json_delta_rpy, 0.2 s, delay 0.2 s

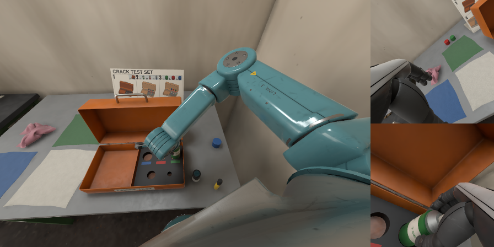R 403 -117 921, -1 -1 -100, 74 -68 0, 38, tips 15 18 124, 21 70 125, 4 70 125. L 426 583 1193, 0 0 -100, -97 26 0, 96, tips 15 12 123, 21 -106 124, 4 -106 125. Base. Head -26 49. Camera 124 -34 1405, 60 -29 -75, -43 -90 0

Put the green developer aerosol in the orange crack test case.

{"right": {"position": {"x": 0.2, "y": 0.1, "z": -6.3}, "grip": 0.23}}
